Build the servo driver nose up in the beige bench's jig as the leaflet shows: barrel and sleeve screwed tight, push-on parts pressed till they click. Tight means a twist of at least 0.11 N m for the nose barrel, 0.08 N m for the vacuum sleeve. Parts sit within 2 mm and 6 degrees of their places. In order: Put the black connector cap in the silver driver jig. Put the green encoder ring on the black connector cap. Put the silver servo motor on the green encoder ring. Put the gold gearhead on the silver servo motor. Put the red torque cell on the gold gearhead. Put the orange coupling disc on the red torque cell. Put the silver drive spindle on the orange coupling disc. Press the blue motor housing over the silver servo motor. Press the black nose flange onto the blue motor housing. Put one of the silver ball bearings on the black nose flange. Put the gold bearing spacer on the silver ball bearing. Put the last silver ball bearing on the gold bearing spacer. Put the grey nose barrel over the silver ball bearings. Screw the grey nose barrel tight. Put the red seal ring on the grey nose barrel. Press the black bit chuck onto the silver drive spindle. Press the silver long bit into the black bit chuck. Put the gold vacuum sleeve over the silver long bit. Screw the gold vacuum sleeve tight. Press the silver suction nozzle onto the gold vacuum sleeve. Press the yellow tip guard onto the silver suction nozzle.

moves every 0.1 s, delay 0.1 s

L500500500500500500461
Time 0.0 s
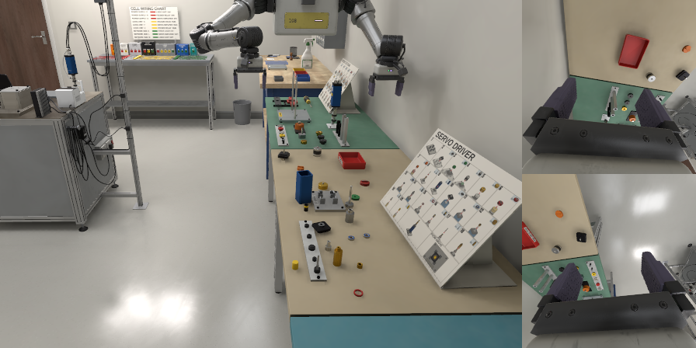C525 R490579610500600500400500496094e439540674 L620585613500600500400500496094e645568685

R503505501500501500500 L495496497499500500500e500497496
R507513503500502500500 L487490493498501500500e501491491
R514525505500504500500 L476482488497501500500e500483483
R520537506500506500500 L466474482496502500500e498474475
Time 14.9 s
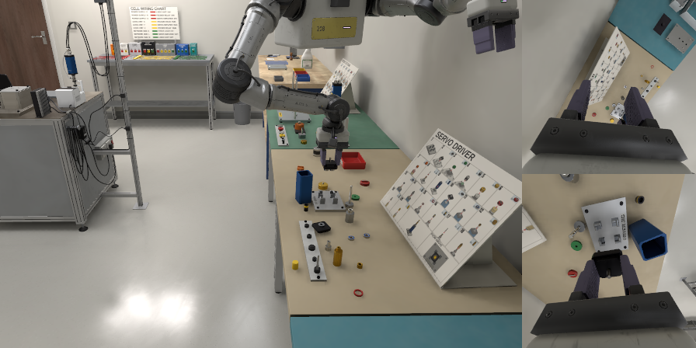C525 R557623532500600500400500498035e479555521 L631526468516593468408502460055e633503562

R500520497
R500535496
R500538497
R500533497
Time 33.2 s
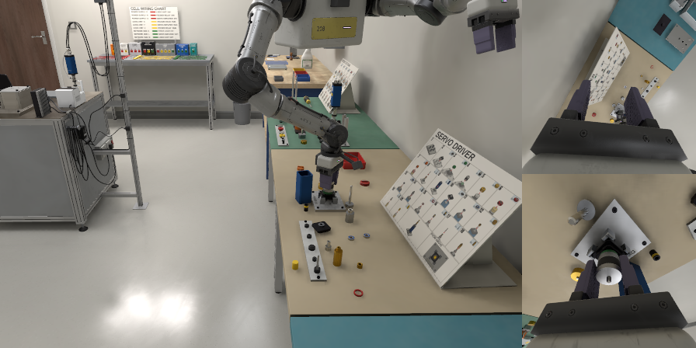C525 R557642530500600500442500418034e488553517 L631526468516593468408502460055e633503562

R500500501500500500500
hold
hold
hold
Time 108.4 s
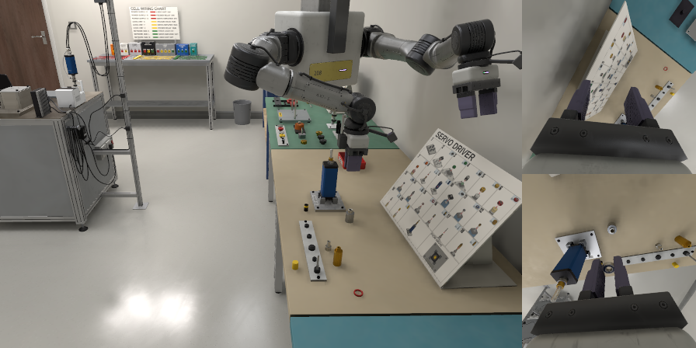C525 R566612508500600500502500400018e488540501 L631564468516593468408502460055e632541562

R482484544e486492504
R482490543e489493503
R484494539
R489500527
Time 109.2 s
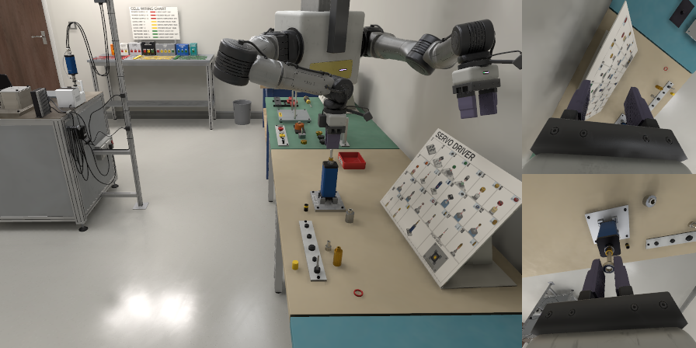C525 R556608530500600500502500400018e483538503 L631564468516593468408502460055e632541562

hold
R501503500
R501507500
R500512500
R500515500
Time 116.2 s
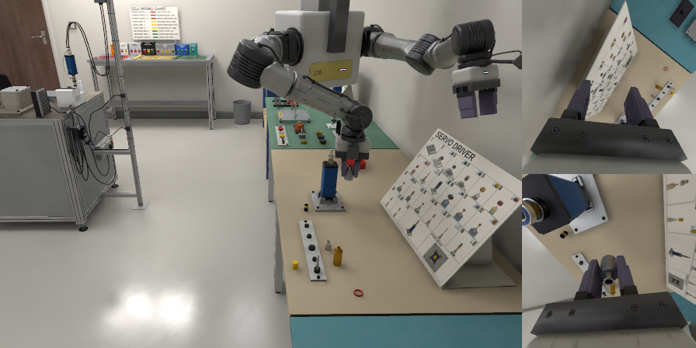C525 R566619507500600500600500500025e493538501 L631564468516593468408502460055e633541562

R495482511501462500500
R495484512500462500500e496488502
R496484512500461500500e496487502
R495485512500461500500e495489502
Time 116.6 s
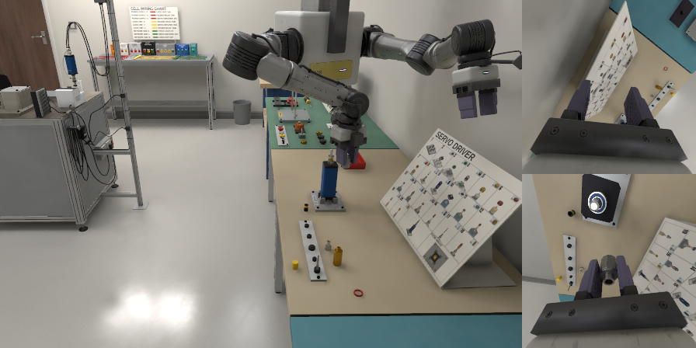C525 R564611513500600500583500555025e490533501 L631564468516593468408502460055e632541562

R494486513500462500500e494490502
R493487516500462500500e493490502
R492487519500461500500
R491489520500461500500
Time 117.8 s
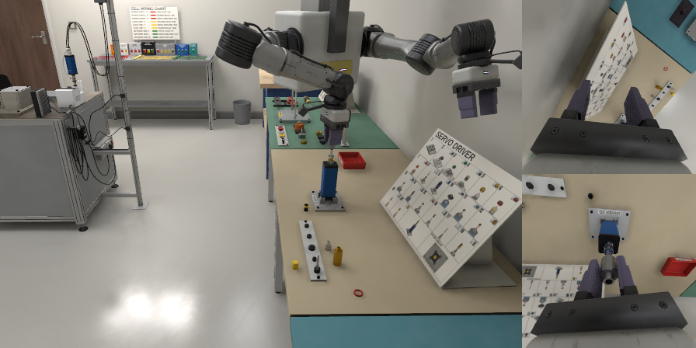C525 R557604530500600500473500596025e486528503 L631564468516593468408502460055e633541562

hold
R501503500
R501506500
R500511500
R500515500
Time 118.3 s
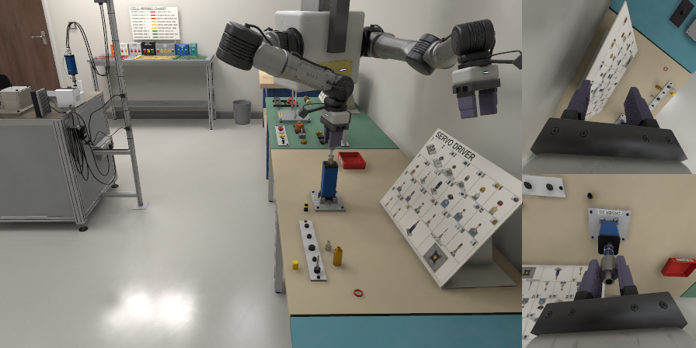C525 R557607530500600500473500596025e486529503 L631564468516593468408502460055e633541562

R500518500
R500518500
R500516500
R500513500
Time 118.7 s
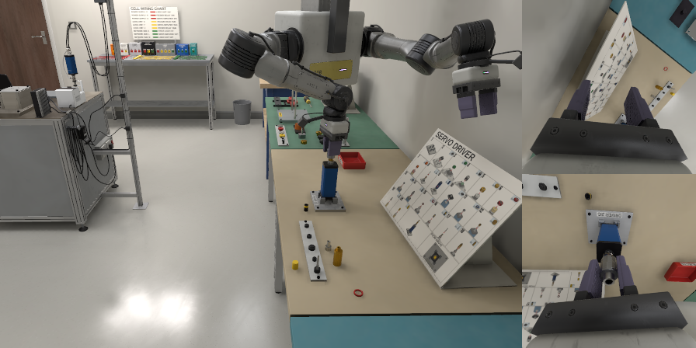C525 R557615530500600500473500596025e488534502 L631564468516593468408502460055e633541562

R500510500
R500506500
hold
hold
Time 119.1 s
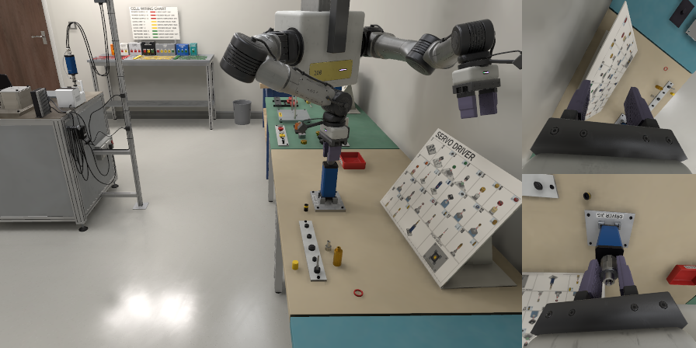C525 R557618530500600500473500596025e489536501 L631564468516593468408502460055e633541562

R500501500500524500500
R500501500500548500500e496506500
R500501500500556500500
R500501500500557500500
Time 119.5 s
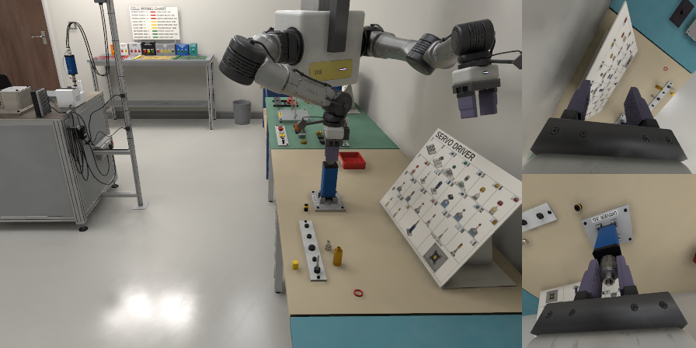C525 R557618530500600500530500596025e488538502 L631564468516593468408502460055e633541562

R499501500500557500500
R500501500500557500500e495510501
R500501500500557500500
R500501501500557500500
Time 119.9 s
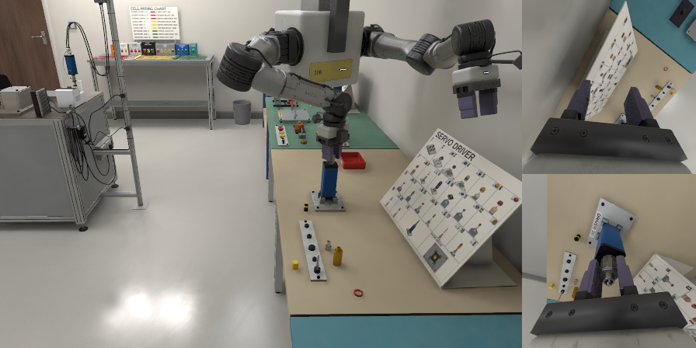C525 R557618530500600500592500540025e485543502 L631564468516593468408502460055e633541562

R500501501500557500500e497508501
R500501500501556500500
R500501500500557500500
R500501501500557500500e497507501
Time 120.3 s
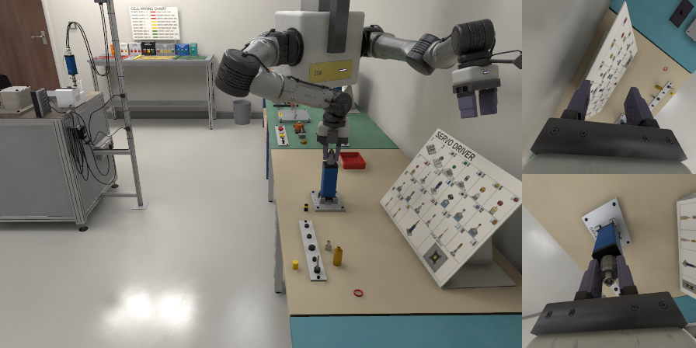C525 R557618530500600500590500456025e484547503 L631564468516593468408502460055e633541562

R500501500500557500500
R500501500500557500500
R500501500500557500500
R500501500500557499500
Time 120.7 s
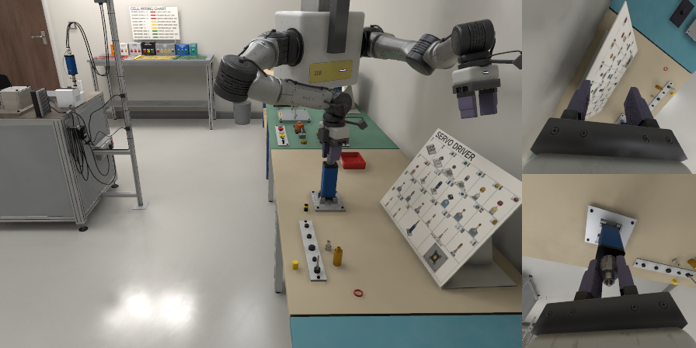C525 R557618530500600500525500403025e482550504 L631564468516593468408502460055e633541562

R501501500500557499500e498507502
R501501500500557500500
R500501500500556500500
R500501500500557500500
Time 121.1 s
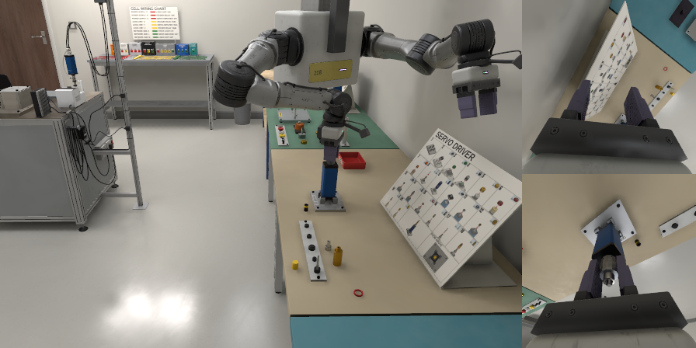C525 R557618530500600500443500418025e481554505 L631564468516593468408502460055e633541562

R500501500500557500500e498508502
R500501500500557500500
R500501500500557500500
R500501500500557500500e498507502
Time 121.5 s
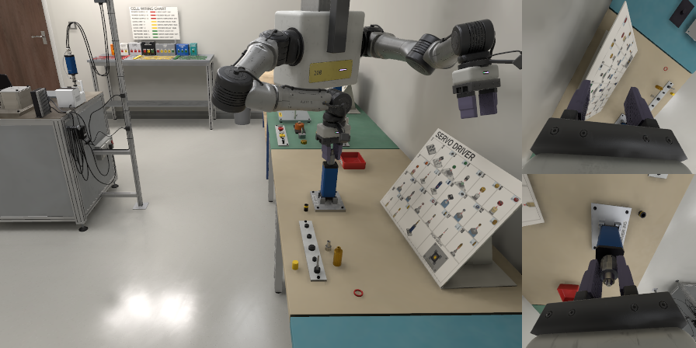C525 R557618530500600500400500490025e480558506 L631564468516593468408502460055e633541562

R500501499500557500500
R500501499500557500500
R500501500500557500500e498507502
R500501500500553500500
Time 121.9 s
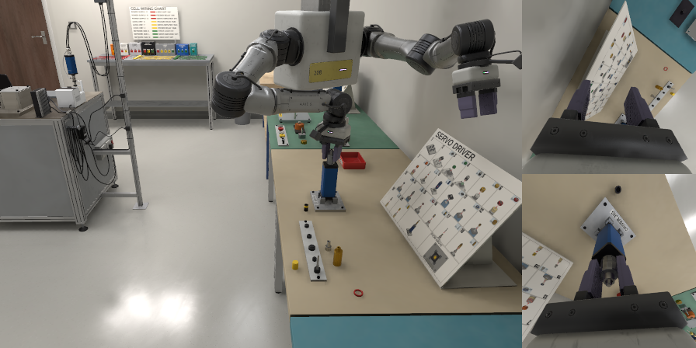C525 R557618530500600500428500570025e479561507 L631564468516593468408502460055e633541562

R500501500500533500500
R500501500500511500510
hold
R500501500500500500500
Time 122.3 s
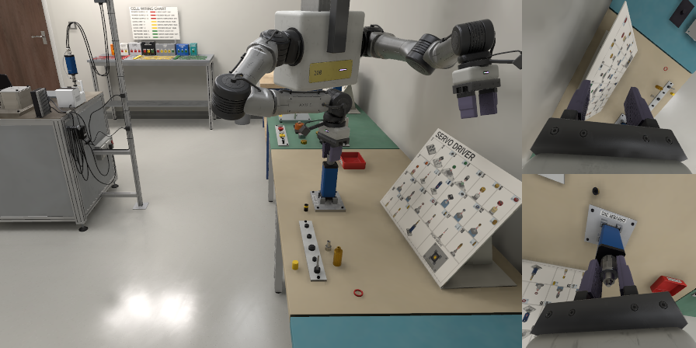C525 R557618530500600500452500587025e479562507 L631564468516593468408502460055e633541562

hold
hold
hold
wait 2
R500500500500475500500
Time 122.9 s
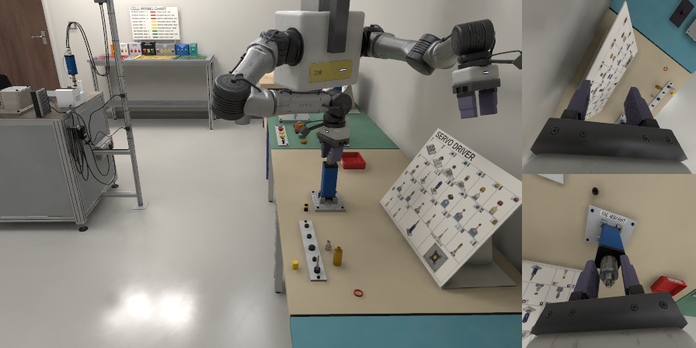C525 R557618530500600500452500588035e479562507 L631564468516593468408502460055e633541562

R500500500500451500500
R500500500500443500500e502491497
R500500500500442500500
R500500500500442500500
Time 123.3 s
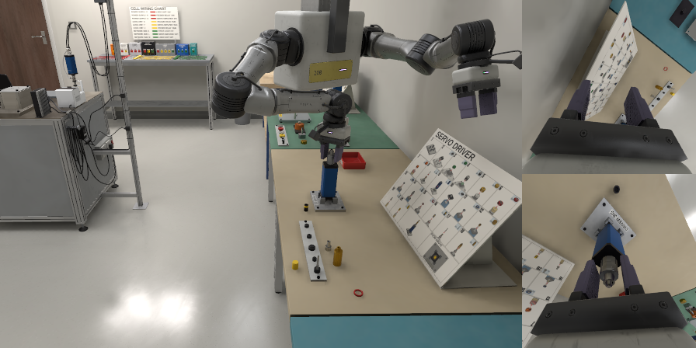C525 R557618530500600500407500536035e480559506 L631564468516593468408502460055e633541562

R500500500500442500500e502490497
R500500500500442500500
R500499499500442500500
R500500500500443500500e503491498
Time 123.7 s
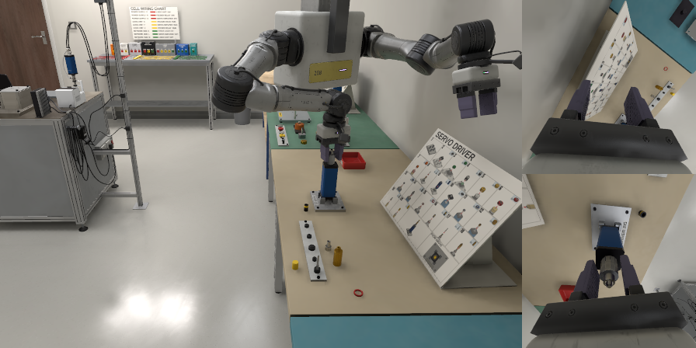C525 R557618530500600500413500451035e481556505 L631564468516593468408502460055e633541562

R500500500500443500500
R500500500500442500500
R499500500500442500500e503490498
R500500500500442500500
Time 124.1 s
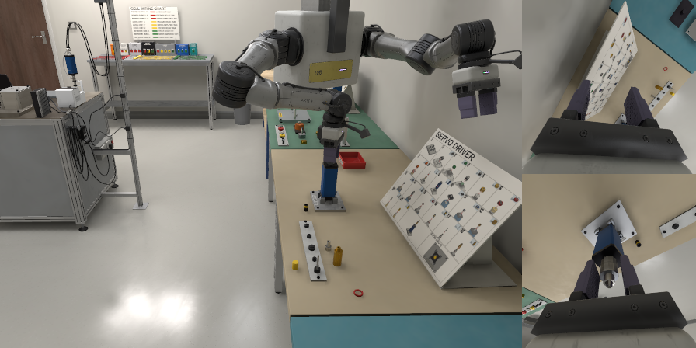C525 R557618530500600500482500402035e482552504 L631564468516593468408502460055e633541562

R500500500500442500500
R500500500500442500500
R500500500500443500500e505490498
R500500500499442500500
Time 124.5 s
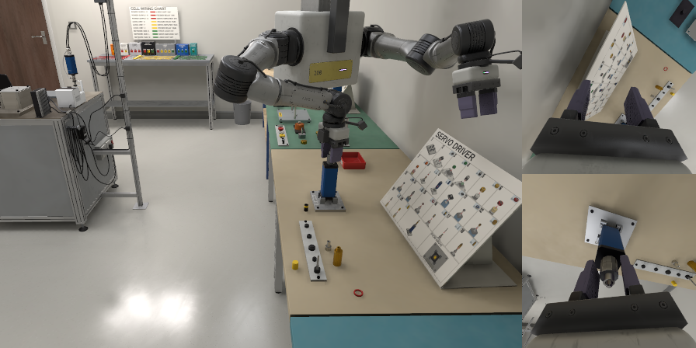C525 R557618530500600501564500423035e483548503 L631564468516593468408502460055e633541562

R500499500499442500500
R500500500500443500500
R500500500500442500500e504489498
R500500500500442500500
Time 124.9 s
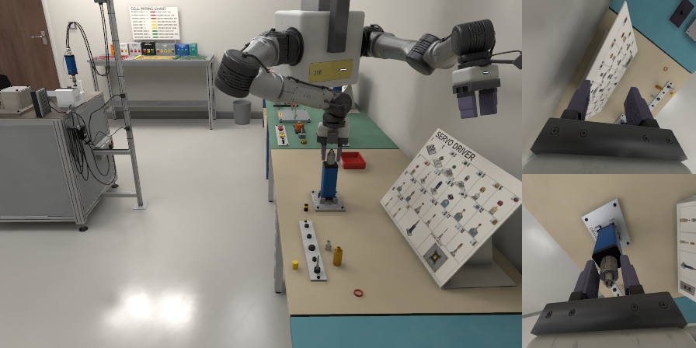C525 R557618530500600500600500501035e485544502 L631564468516593468408502460055e633541562

R500499500500443500500
R500500500500443500500
R500500500500442500500e507488498 Le501500500
R500500500500441500500
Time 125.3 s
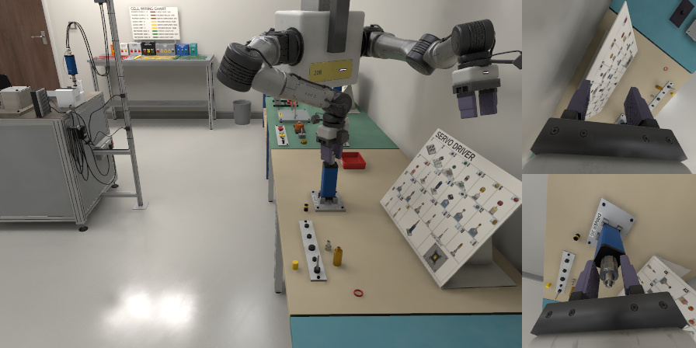C525 R557618530500600500563500577035e487540502 L631564468516593468408502460055e633541562

R500499500500442500500
R500500500500442500500
R500500500500446500500e508486499
R500500499500466500500e508485499
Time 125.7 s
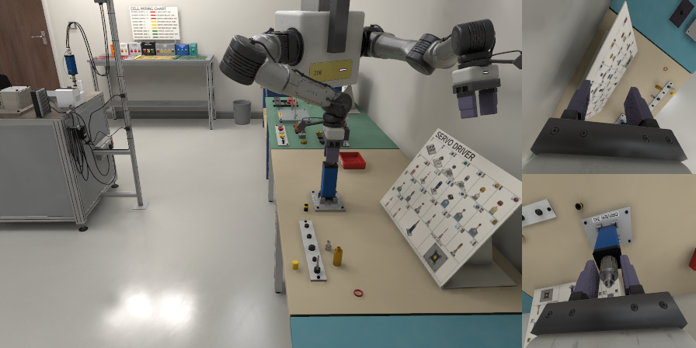C525 R557618530500600500481500598035e490535501 L631564468516593468408502460055e633541562

R500500499500489500478
R500500500500499500500
hold
hold
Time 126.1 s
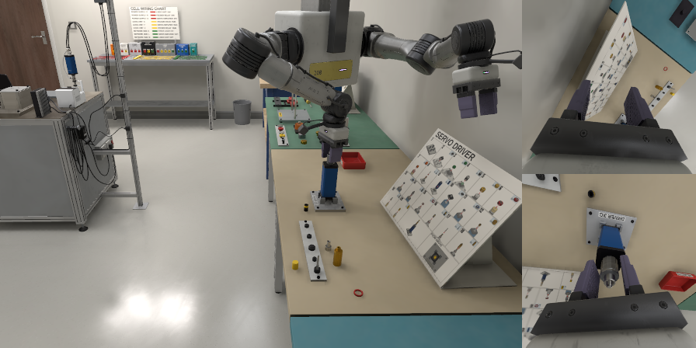C525 R557618530500600500462500593027e491533501 L631564468516593468408502460055e633541562

hold
hold
R500500500500504500500
R500500500500524500500
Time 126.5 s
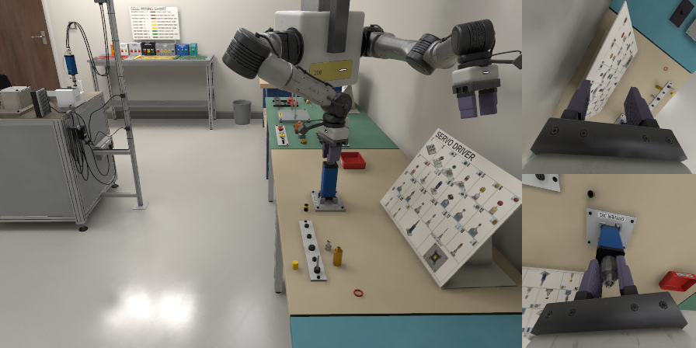C525 R557618530500600500463500593025e491533501 L631564468516593468408502460055e633541562

R500500500500546500500
R500500500500556500500
R500500500500558500500e496509501
R500500500500558500500
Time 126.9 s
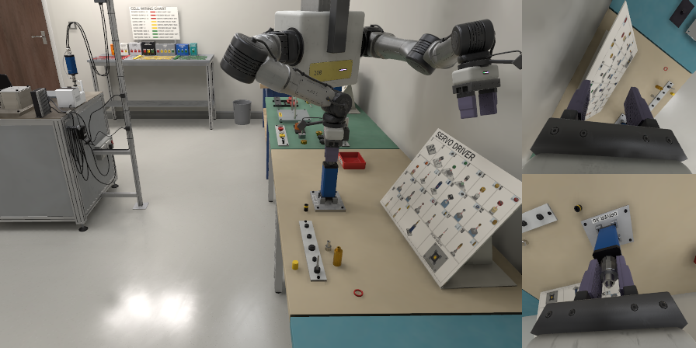C525 R557618530500600500530500595025e488537502 L631564468516593468408502460055e633541562

R501500500500558500500
R500500500500558500500
R500500500500557500500e495508501
R500500500500558500500
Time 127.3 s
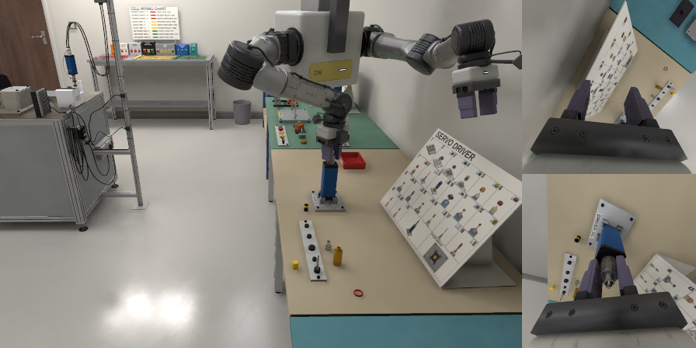C525 R557618530500600500593500538025e486542502 L631564468516593468408502460055e633541562

R500500500500558500500
R500500500500558500500
R500500500500558500500e497506501
R500500500500558500500
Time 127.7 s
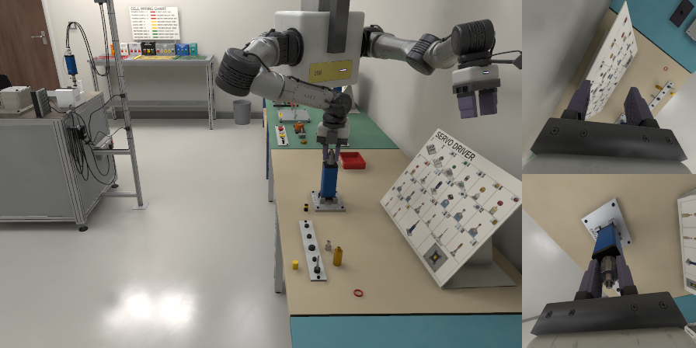C525 R557618530500600500588500452025e484546503 L631564468516593468408502460055e633541562

R500500500500557500500
R500500500500558500500
R500500500500558500500e497509502
R500500500500557500500
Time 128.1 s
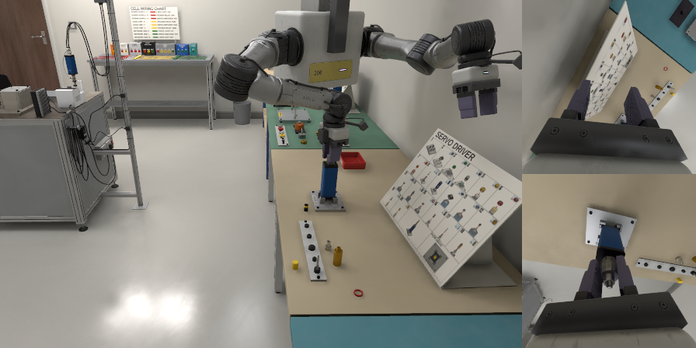C525 R557618530500600500519500402025e483550504 L631564468516593468408502460055e633541562

R500500500500557500500e497506501
R500500500500558500500
R500500500500558500500
R500500500500558500500
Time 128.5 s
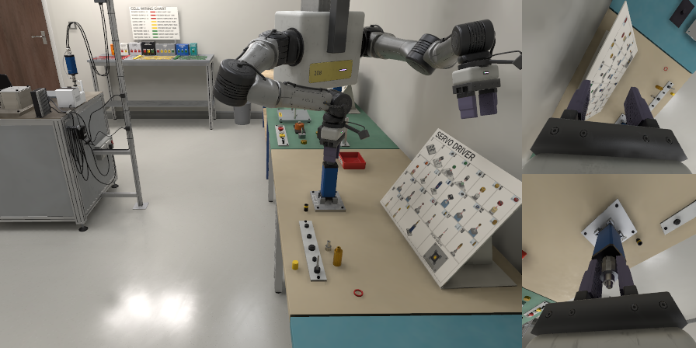C525 R557618530500600500437500423025e481554504 L631564468516593468408502460055e633541562

R500500500500558500500e497507502
R500500500500558500500
R500500500500558500500
R500500500500558500500e498507502
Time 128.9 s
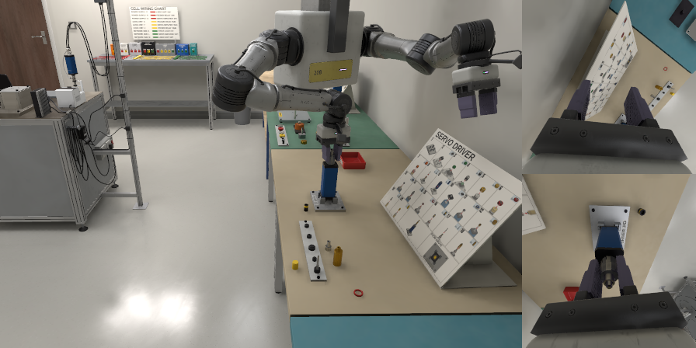C525 R557618530500600500400500499025e480558506 L631564468516593468408502460055e633541562

R500500500500558500500
R500500500500558500500
R500500500500554500500
R500500500500534500500
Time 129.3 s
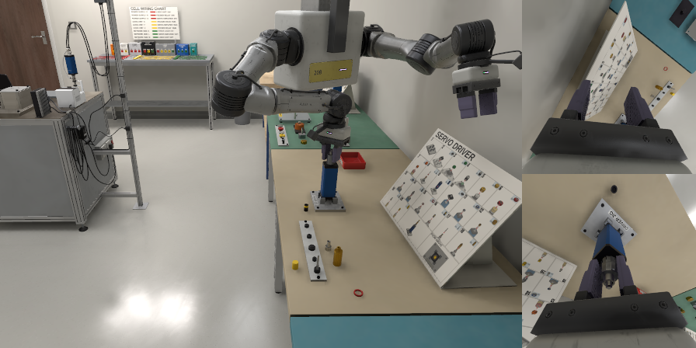C525 R557619530500600500435500576025e479562507 L631564468516593468408502460055e633541562

R500500500500511500510
hold
R500500500500500500500
hold
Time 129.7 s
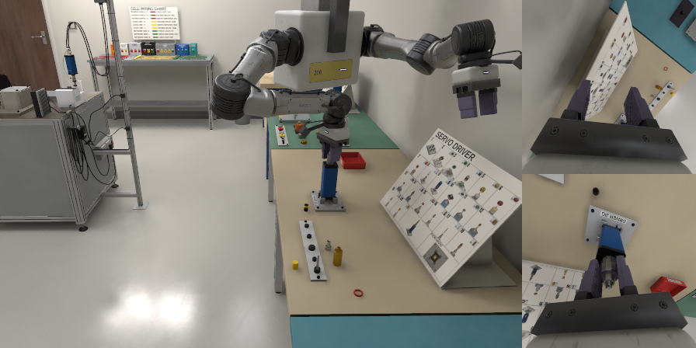C525 R557619530500600500451500587025e479562507 L631564468516593468408502460055e633541562

hold
hold
hold
hold
R500500500500476500500
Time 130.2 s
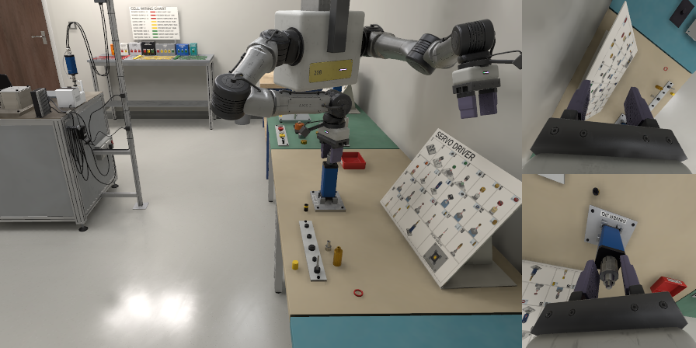C525 R557619530500600500451500587035e479562507 L631564468516593468408502460055e633541562

R500500500500451500500e503491497
R500500500500443500500
R500499500500442500500
R500500501500442500500e503490497
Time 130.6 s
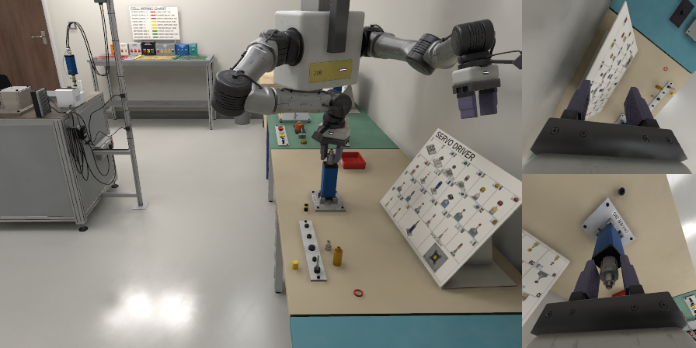C525 R557618530500600500403500525035e480559506 L631564468516593468408502460055e633541562

R500500500500442500500
R500500499500442500500
R500500500500443500500
R500500500500443500500e503489497
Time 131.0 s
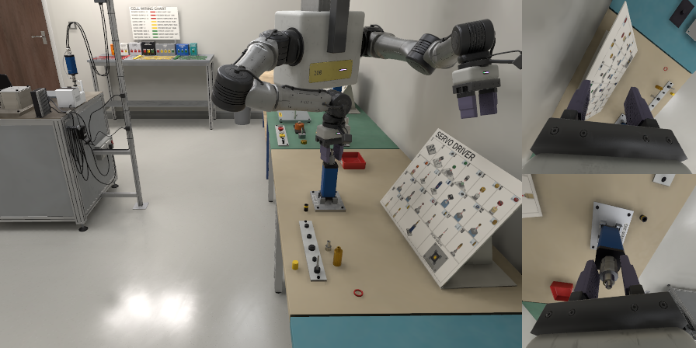C525 R557619530500600500419500442035e481555505 L631564468516593468408502460055e633541562

R500500500500442500500
R500499500500442500500
R500500500500442500500
R500500500500442500500e506490498
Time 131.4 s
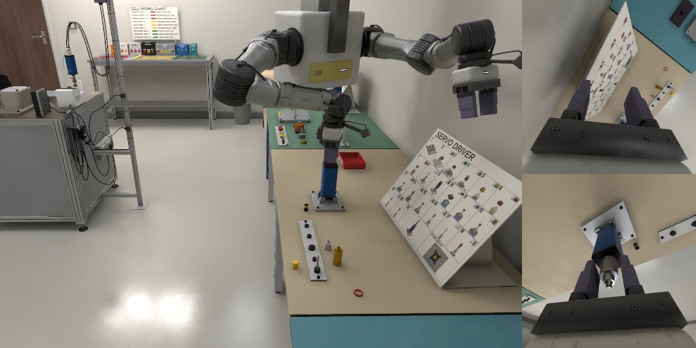C525 R557619530501600500493500400035e482551504 L631564468516593468408502460055e633541562

R500500500499442500500
R500499500499442500500
R500500500500443501500
R500500500500442501500e506491498
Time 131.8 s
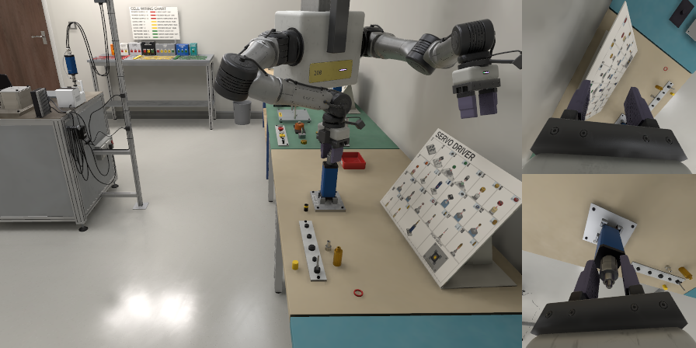C525 R557619530500600500572500431035e484548503 L631564468516593468408502460055e633541562

R501500500500442500500
R500500500500442500500
R500500500500442500500e504489498
R500500500500442500500
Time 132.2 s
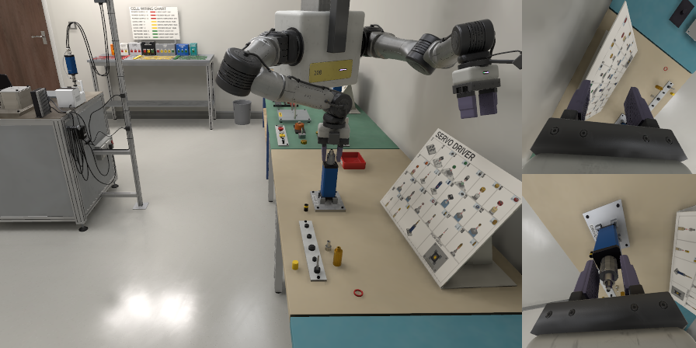C525 R557619530500600500599500512035e486543502 L631564468516593468408502460055e633541562

R500499500500442500500
R500500500500442500500e504489498
R500500500500442500500
R500500500500442500500
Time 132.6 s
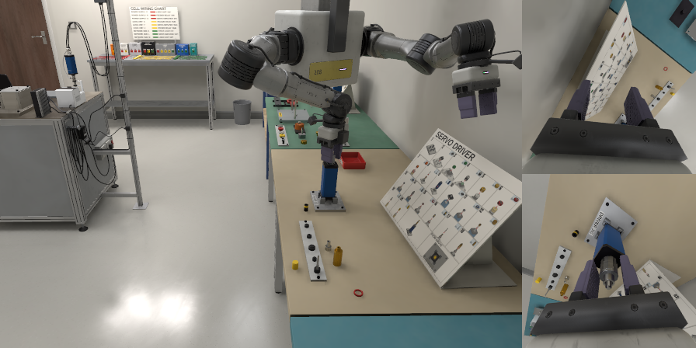C525 R557618530500600500554500584035e488539502 L631564468516593468408502460055e633541562

R500500500500443500500
R500499500500443500500e506487499
R500500500500446500500e510483499
R500500500500467500500
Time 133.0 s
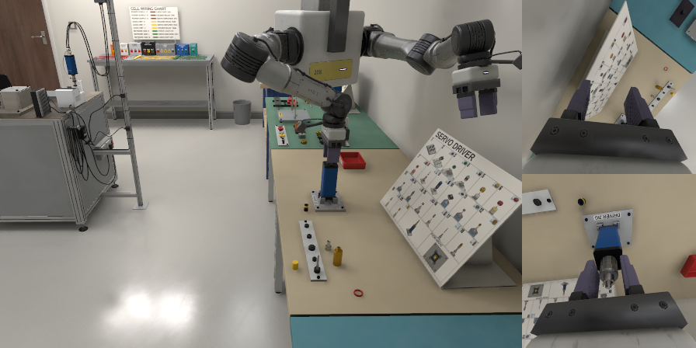C525 R557619530500600500472500596035e491533501 L631564468516593468408502460055e633541562

R500499500500488500478
hold
hold
hold
